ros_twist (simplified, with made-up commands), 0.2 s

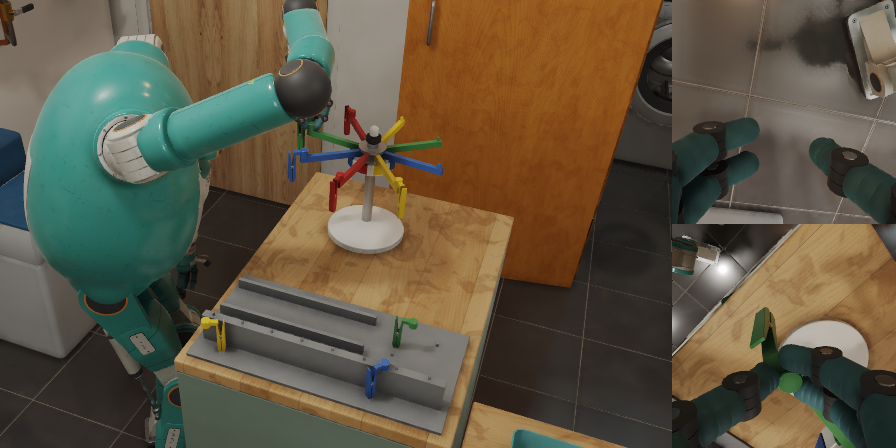R 372 -49 1131, 9 -5 -99, 94 32 7, 2, tips 0 -10 144, 12 5 145, -12 12 147. L 67 331 372, -7 -6 -100, -36 -93 8, 30, tips 0 24 146, 12 -23 147, -12 -23 147. Base. Camera 132 -1375 1829, 19 79 -58, 98 -20 5

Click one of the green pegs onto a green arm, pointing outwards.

right_twist: {linear: {x: 0.000, y: 0.000, z: 0.002}, angular: {x: 0.00, y: 0.00, z: -0.02}}
right_gripper: {position: 0.006}
right_thumb: {thumb_x: 0.000, thumb_y: -0.093, thumb_z: 0.040}
right_index: {index_x: 0.000, index_y: 0.065, index_z: 0.026}
right_middle: {middle_x: 0.000, middle_y: 0.091, middle_z: 0.037}
left_twist: {linear: {x: 0.000, y: 0.000, z: 0.000}, angular: {x: 0.00, y: 0.00, z: 0.00}}
left_gripper: {position: 0.030}
left_thumb: {thumb_x: 0.000, thumb_y: 0.000, thumb_z: 0.000}
left_index: {index_x: 0.000, index_y: 0.000, index_z: 0.000}
left_middle: {middle_x: 0.000, middle_y: 0.000, middle_z: 0.000}
cmd_vel: {linear: {x: 0.000, y: 0.000}, angular: {z: 0.00}}
